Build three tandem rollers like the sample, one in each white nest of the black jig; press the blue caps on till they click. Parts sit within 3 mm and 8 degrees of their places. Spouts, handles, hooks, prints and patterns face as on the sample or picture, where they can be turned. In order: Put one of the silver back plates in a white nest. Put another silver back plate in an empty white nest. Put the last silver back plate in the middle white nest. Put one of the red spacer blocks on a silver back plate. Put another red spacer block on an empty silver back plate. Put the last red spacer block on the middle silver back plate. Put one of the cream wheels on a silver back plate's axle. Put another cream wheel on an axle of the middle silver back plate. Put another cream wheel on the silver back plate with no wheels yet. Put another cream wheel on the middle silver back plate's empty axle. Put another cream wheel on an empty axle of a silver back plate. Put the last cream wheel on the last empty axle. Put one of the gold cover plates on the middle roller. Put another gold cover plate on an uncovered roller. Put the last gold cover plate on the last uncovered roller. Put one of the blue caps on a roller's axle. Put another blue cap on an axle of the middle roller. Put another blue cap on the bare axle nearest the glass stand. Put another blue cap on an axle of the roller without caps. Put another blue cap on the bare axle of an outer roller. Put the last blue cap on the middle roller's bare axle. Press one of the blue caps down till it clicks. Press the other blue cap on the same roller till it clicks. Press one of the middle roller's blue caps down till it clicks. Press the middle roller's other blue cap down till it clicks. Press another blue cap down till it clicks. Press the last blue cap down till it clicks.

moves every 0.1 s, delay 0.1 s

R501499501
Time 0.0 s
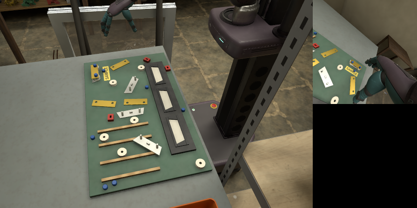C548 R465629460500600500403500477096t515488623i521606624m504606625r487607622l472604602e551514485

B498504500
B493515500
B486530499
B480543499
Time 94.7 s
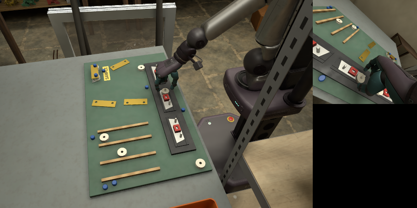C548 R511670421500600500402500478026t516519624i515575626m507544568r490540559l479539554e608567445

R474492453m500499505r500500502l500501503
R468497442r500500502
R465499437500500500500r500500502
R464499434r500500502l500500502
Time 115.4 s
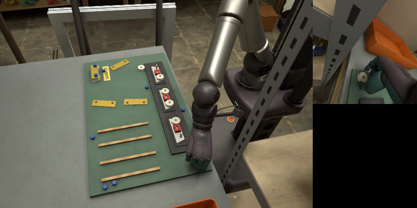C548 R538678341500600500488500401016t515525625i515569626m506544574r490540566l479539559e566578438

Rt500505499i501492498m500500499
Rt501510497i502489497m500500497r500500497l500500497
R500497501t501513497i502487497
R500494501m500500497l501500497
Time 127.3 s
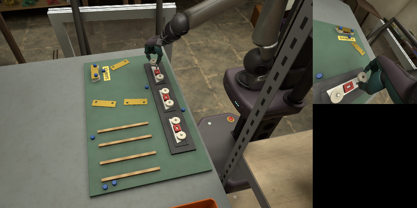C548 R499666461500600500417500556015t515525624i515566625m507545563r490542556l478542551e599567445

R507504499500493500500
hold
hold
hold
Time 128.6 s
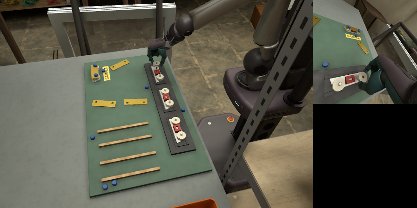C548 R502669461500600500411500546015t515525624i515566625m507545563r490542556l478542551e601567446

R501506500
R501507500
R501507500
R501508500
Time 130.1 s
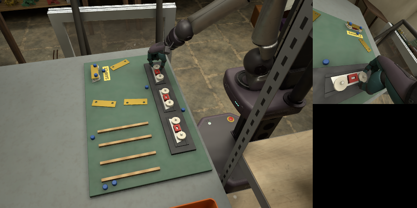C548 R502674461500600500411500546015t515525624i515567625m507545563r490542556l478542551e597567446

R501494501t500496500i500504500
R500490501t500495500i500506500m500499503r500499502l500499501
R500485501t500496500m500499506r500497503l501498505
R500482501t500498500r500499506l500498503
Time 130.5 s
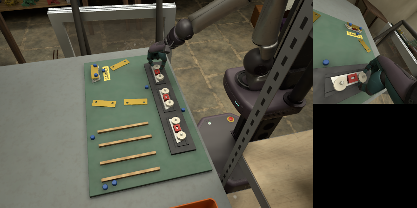C548 R502672461500600500411500546021t515522624i515571625m507545563r490542556l478542551e598567446

R501482500m499500506r500499504l501498505
R501486500m499500506r500500503l501499504
Rr500500502l501499504
Rm500500502r500500502l500500502
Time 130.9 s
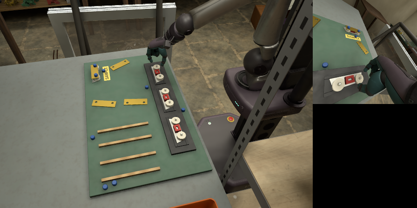C548 R502667461500600500411500546024t515519624i515574626m506544571r490540562l479539557e602567445

Rm500500501r500500502l500500502
Rr500500502
Rm500500501r500500502
Rt500499500i500501500
Rt500493501i500509501
Rt500482501i500519501
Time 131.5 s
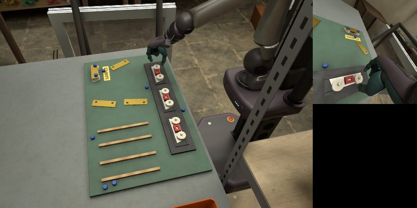C548 R502667461500600500411500546025t515519624i515575626m506543574r490540566l479539560e602567445

Rt500474500i500524500
Rt501475498i501522497
hold
hold
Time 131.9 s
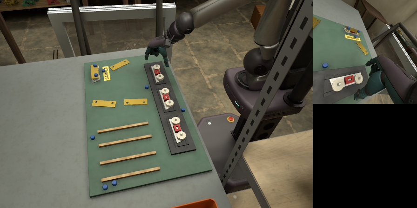C548 R502667461500600500411500546065t515492624i515602625m506543574r490540566l479539560e602567445

hold
Rt500499500
R500499500t500510501i500491501
R499499497500502500500t500516501i500483499
R497498492500504500500t500514501i500484497
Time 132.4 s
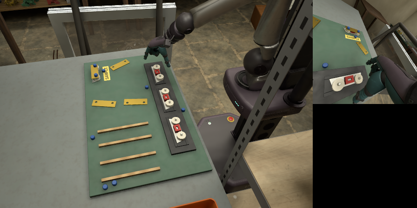C548 R502667461500600500411500546069t515489623i516603624m506543574r490540566l479539560e602567445

R494498484500509500500i500486488
R490499476500515500500t500503499i501488484
R486499468500520500500t500500497i501490487
R483499462500523500500t500504494i500497494
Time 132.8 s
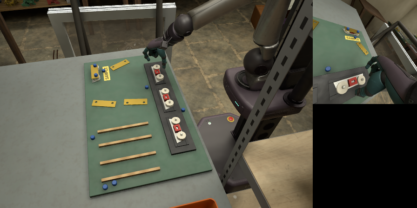C548 R501666456501600500415501553043t515504625i516581614m506543574r490540566l479539560e600567445

R482499459500525501500t501510487i500497499
R482499458500526501500t500511484
R482500459500526501500t500510487
R482500459500525500500t499500501i500497499e457512485
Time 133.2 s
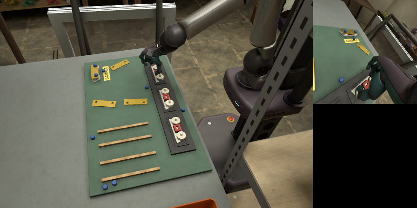C548 R495666444500600500432500573030t516514614i516575608m506543574r490540566l479539560e590569443

R483500458500525500500t499500504i500495499m500500498r500501498l500500498e456515483
R483500458500525500500t500501498i500500499m500501500r500500501l501500500
R483500458500526500500t500502496i500499500m500500499r500501500
R483500459500526500500t500504495i500498499m500500498r500500498l500500498
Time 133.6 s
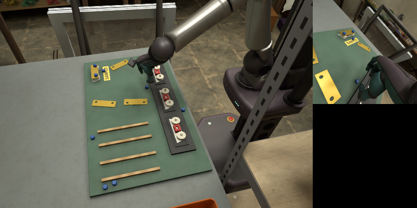C548 R489666431500600500455500589026t515516612i517571607m506544573r490540565l479539559e577573437

R483504460500525500500t501505498i501495498m500500497l500500497
R484510461500523500500t501500498i500503500m500500501r500500501l500500501
R486522467500520500500t501500499i499505501m500500503r500500502l500500502
R489532474500516500500
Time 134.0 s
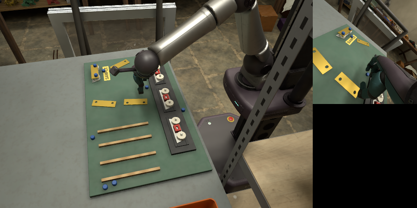C548 R483667418500600500481500598021t516521607i517569606m506544571r490540563l479539557e564581429

R493533484r500500501
R497527492499505500500
R500516498
hold
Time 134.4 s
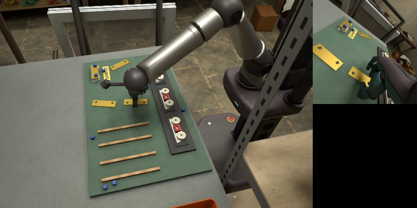C548 R480677410500600501495499600024t517520606i516575607m506544574r490540566l479539559e555588422

hold
hold
hold
R498501503500501500500t500501500i500499500
R496503505t500502500i500498500m500500499r500500499
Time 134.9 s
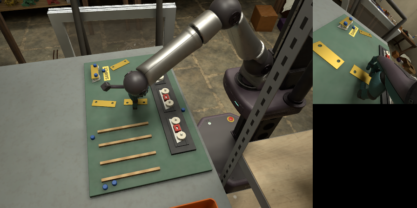C548 R480679410500600500496500600024t517520606i516575607m506544574r490540566l479539559e554589422

R496507505i500497500m500499500r500500501
R497509504i500498500m500500499r500500499
R499509503t500501500m500500501r500500501
R500507502i500498500m500500499r500500499
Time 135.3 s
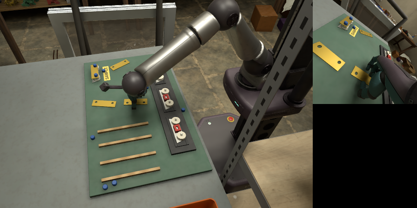C548 R479681411500600500497500600021t517521606i517572607m506543574r490540566l479539559e553590422

Rt500499500i500500501m500500501r500500501
R500502501t500501500
Rt500501500i500501500
Rt500501500
hold
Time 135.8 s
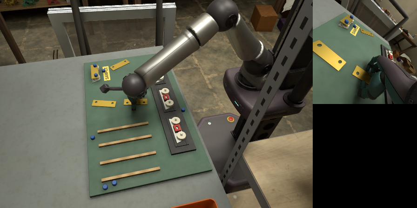C548 R479683412500600500497500600019t517523606i517571607m506543575r490540566l479539559e552591421

Ri500501501
Rt501505500i501496501
R500500501
R500500501500500500500
Rt500498500i499500500
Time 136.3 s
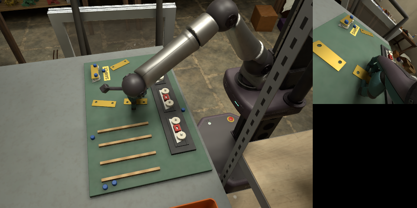C548 R479682412500600500497500600015t517526607i517569608m506543575r490540566l479539559e552591421

Rt500500499i500498499m500500499r500500499
Rt500502499i500496499m500500497r500500497l500500498
R502499500
R502497500t500503499m500500497r500500497l501500497
R502494501500499500500t500504499i500496499m500500497r500500497
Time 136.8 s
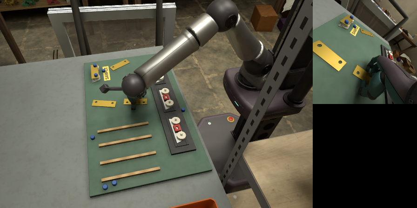C548 R479683412500600500497500600015t517525606i517568607m506543572r490540564l478539558e552591421

R502488501i501496499m500500497l501501498
R503480501500496500500t501505498i501495498m500500497r500500497l500501498
R506470501500492500500t501506498i501494498m500500497l500500498e515484510
R510468501500486500500t501507498i501493498m500500497r500500497l500500498e521480513
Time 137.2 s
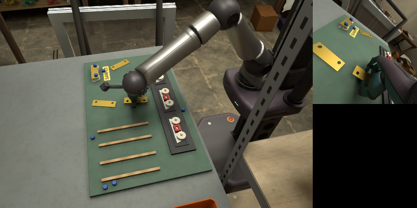C548 R479680412500600500495500600015t517525606i517568608m506544569r490540561l479540555e554590422

R513474501500481500500
R515483501500477501500t500507498m500500497r500501498l500501498
R517491500500476500500
R517496501500475500500
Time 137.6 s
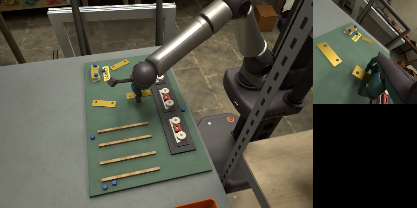C548 R483671411500600500474500597015t518525607i517568608m506544565r490541558l479540553e561583426

R517498501500475500500i501493497m500501498r499501498l500501499
R517499501500475500500
R517499501500475500500
R517499501500475500500
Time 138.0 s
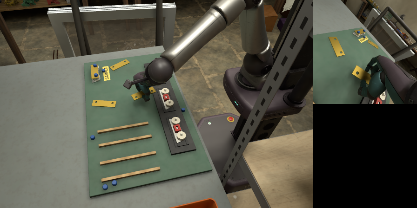C548 R488671411500600500449500586016t517525607i517568608m506545563r490542556l478541552e570577430

R517499500500475500500r500502499l500500499
R518499500500475500500
R518499500500475500500
R517499501500475501500
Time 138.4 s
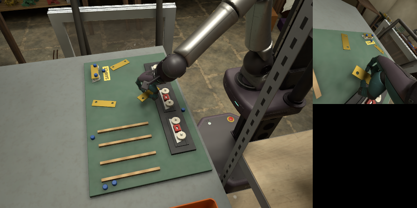C548 R494671411500600500427500569016t517525607i517568608m506545563r490543556l478542551e578573434

R517499501500474501500
R517500501499474500500
R517499501500475500500
R517499501500475500500
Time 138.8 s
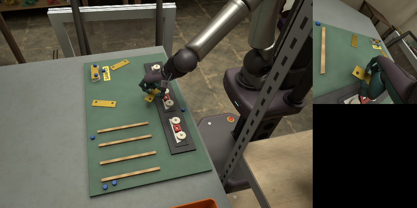C548 R499671411500600500411500545016t517525607i517568608m506545563r490543556l478542551e587570439

R517499501500475500500
R517499500499475500500
R517499500499475500500
R517499500500475500500
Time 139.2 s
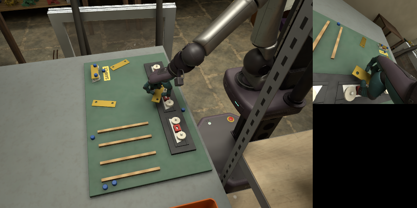C548 R504671411500600500402500519016t517525607i517568608m506545563r490543556l478542551e595568442

R517499501500475500500
R517499501500475500500
R516499501500477500500
R513501501500480501500
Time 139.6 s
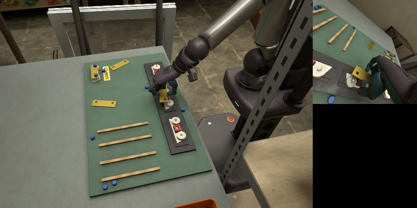C548 R509671411500600500400500492016t517525607i517568608m506545563r490543556l478542551e602567444

R509504501500485501500
R505505501500490501500
hold
hold
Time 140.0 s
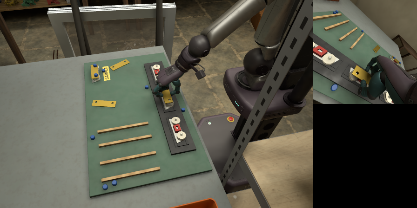C548 R512672411499600500403499476016t517525607i517568608m506545563r490543556l478542551e605567445

hold
hold
hold
R501500501497500499500
R501502502493500497500
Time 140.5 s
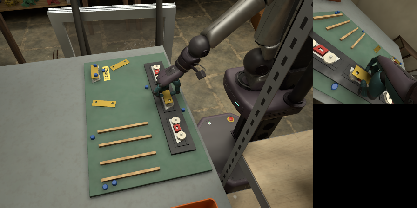C548 R512672411499600500403499475016t517525607i517568608m506545563r490543556l478542551e605567445

R501503502492500496500
R501503501494500497500
R500503500
R500503501
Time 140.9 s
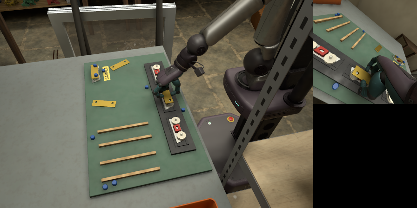C548 R512673411503600493403501475016t517525607i517568608m506545563r490543556l478542551e604567445

R500504501499500500500
R501504501
R501504501
R501505501
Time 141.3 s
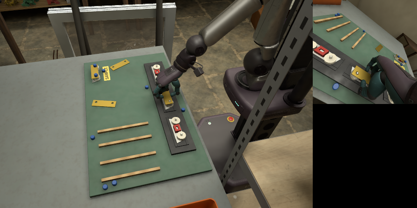C548 R512674411503600492403501475016t517525607i517568608m506545563r490543556l478542551e602567445

hold
hold
hold
hold
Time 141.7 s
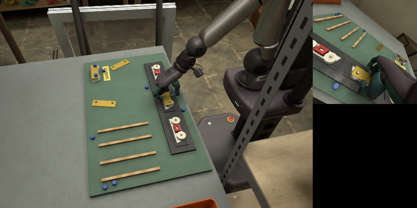C548 R512675411503600492403501475016t517525607i517568608m506545563r490543556l478542551e601567445

hold
Rt500504499i501496499
Rt500501500i500499500
R501498501t500498500i500502500
R500495501t499495501i499505500
R499491501500499500500t499493500i499508500m500499503r500499502l500499501
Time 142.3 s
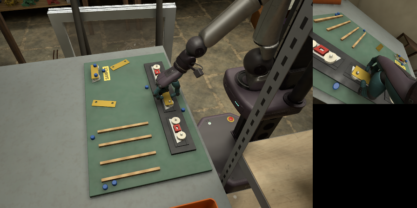C548 R513675411503600492403501475017t517524607i517568608m506545563r490543556l478542551e601567445

R495487500500497500500t499495500i499506500m500499506r500496504l501498505
R488487500500493500500t500498499i500503500m500500507r500499505l501499504
R479489499501488501500t500500499m500500506r500499503l501498504
R470494499501483501500m500500506r500500506l501499504
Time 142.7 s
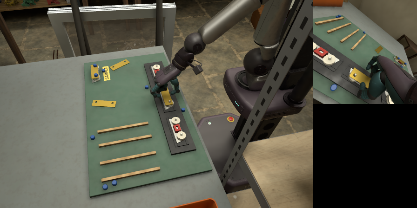C548 R511672411503600492404501472025t516519607i516575608m506544568r490541559l478540554e602567445

R463497499501479501500i500499500l500499504e456507519
R458499500501476501500r500499505l500501503
R456499500501475501500r500500502l500500502
R456499500501475502500
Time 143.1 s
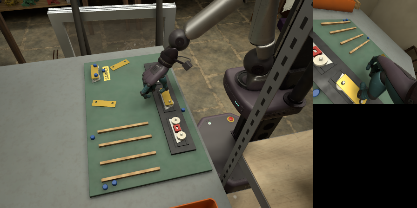C548 R499671411504600495413501450024t517519606i517574608m506544574r490540566l478539559e591569450

R456499499501475502500
R456499500501475502500
R456499500501475502500
R456499500501475502500
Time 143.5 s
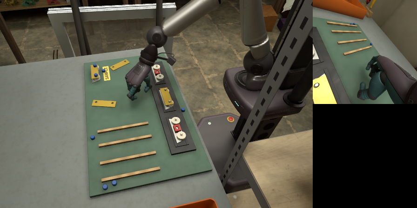C548 R484671410504600497431501428024t517519606i516574608m506544574r490540566l478539560e574575458

R457500499500475502500
R456500499500475502500
R456500499500475502500
R456500500501475502500
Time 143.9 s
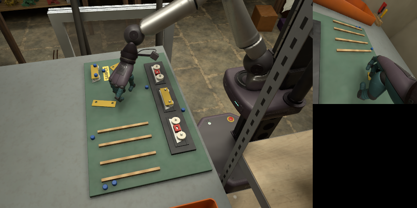C548 R470671410503600499453500412024t517519606i516574608m506544574r490540566l478539560e558585463

R457502499501475502500
R460510500500476502500
R463519500500479502500
R472523500500483501500
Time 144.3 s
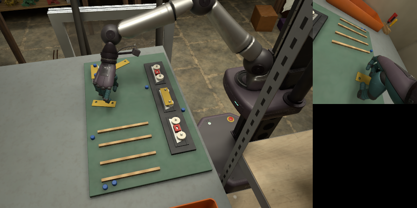C548 R456672410501600500479500402024t517519606i516574608m506544574r490540566l478539560e543599463

R480521500500488501500
R489514500
hold
hold
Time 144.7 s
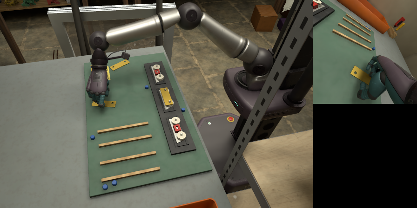C548 R450679410500600500492500400024t517519606i516574608m506544574r490540566l478539560e533612460

hold
hold
R502501499t500501500i500498499
R503503497t500503500i501496499m500500499r500500499l501501499
R504506496t500501500i500499500m500500501r500500501l501500500
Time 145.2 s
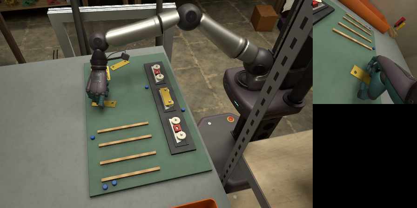C548 R450679409500600500492500400024t516520606i517573608m506544574r490540566l478539560e532613459

R503508497t500503499i500497499m500500499r500500499l500500499
R503508498t500499500i500499500m500500501r500500501l500500501
R502507500t500502499i500496499m500500499r500500499l500500499
Rt500500501i500501501m500500501r500500501l500500501
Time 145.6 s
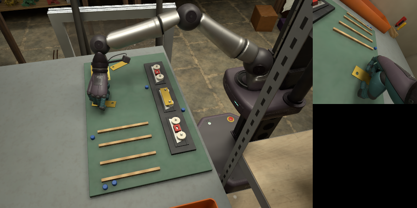C548 R450682408500600500492500400020t516522606i517571607m506544574r490540566l479539559e532613459

hold
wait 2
R501500500500499500500
hold
Rt501505500i500496501
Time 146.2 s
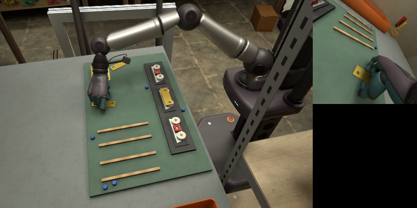C548 R450683409500600500492500400020t516522607i517571607m506544574r490540567l478539560e532613460

hold
Ri501495500
Rt500498500i501497500
Rt500500499i501497499m500500499r500500499l501500499
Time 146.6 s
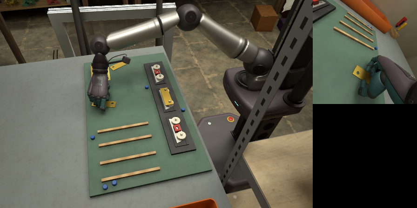C548 R450682408500600500493500400015t517525607i517568608m506544574r490540567l478539560e532614459

Rt500503498i500496498m500500497r500500497l501500498
R501499501l501500497
R501497501t500504499i500496499m500500497r500500497
R501493500500501500500t500504499i501495499m500500497r500500497l500500497
